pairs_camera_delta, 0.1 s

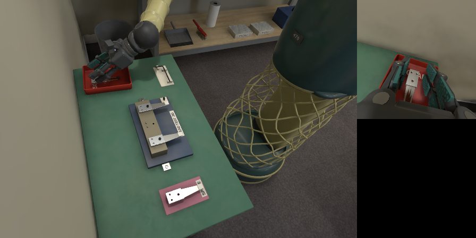R -300 -173 759, -84 46 30, -28 -83 48, 42. Camera 605, 11 -57 -81

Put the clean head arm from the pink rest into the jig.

position x=+2 y=-10 z=-17 rotation rx=+0.0 ry=+0.1 rz=+0.0
